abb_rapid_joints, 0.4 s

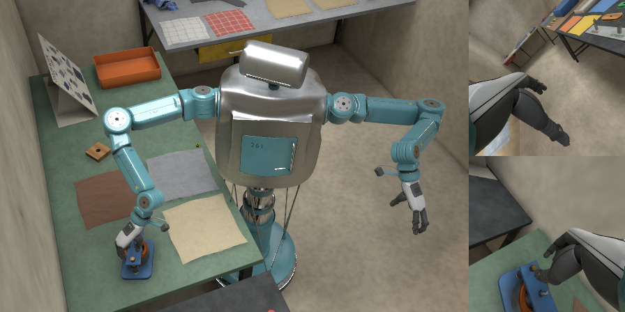R joints 102 69 -124 107 45 -70 107, 466 -458 154, 0 0 -100, 60 -80 0, 18, tips 15 24 124, 15 71 125, 6 44 74. L joints 64 91 -48 129 64 -83 66, 400 430 332, 0 0 -100, -88 -47 0, 96, tips 15 12 123, 21 -106 124, 4 -106 125. Torso joints 391. Base. Camera 1261 -132 1512, -68 1 -73, -3 100 3
T_ROB_R: MoveAbsJ [102.0,69.0,-123.8,106.6,45.0,-70.1,107.4], vmax, fine, tool0;
T_ROB_R: g_MoveTo 18.4;
T_ROB_R: Set_thumb [15.0,23.8,124.0];
T_ROB_R: Set_index [15.4,70.7,125.2];
T_ROB_R: Set_middle [6.0,43.8,74.3];
T_ROB_L: MoveAbsJ [64.1,91.3,-48.2,128.7,64.3,-83.2,65.6], vmax, fine, tool0;
T_ROB_L: g_MoveTo 96.0;
T_ROB_L: Set_thumb [15.2,12.0,123.1];
T_ROB_L: Set_index [21.2,-105.7,124.2];
T_ROB_L: Set_middle [4.1,-106.2,125.3];
Set_torso [390.9];
Set_base [0.0,0.0,0.0];

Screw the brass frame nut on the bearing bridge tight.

T_ROB_R: MoveAbsJ [101.6,73.9,-124.4,107.6,41.1,-58.5,93.2], vmax, fine, tool0;
T_ROB_R: g_MoveTo 18.5;
T_ROB_R: Set_thumb [15.3,24.6,124.0];
T_ROB_R: Set_index [14.9,69.8,125.1];
T_ROB_R: Set_middle [6.0,43.9,74.5];
